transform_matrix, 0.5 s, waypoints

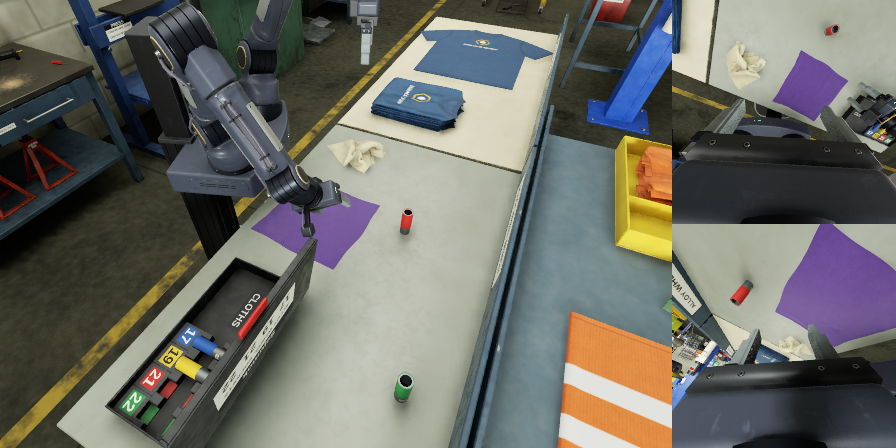R 389 -348 188, 34 54 -77, -91 -3 -42, 68. L 442 -61 472, 0 0 -100, 0 -100 0, 110. Base. Camera 487 -1035 855, -9 68 -73, 99 12 -1
right matrix: 0.250 -0.906 0.343 0.389 -0.840 -0.027 0.542 -0.348 -0.481 -0.423 -0.768 0.188; gripper: 0.068
left matrix: 1.000 0.000 -0.001 0.442 0.000 -1.000 0.002 -0.061 -0.001 -0.002 -1.000 0.472; gripper: 0.110
base: 0.000 0.000 0.000

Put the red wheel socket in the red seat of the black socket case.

right matrix: -0.161 -0.950 0.268 0.568 -0.572 0.311 0.759 -0.274 -0.804 -0.031 -0.593 0.126; gripper: 0.071
left matrix: 1.000 0.000 -0.001 0.442 0.000 -1.000 0.001 -0.061 -0.001 -0.001 -1.000 0.472
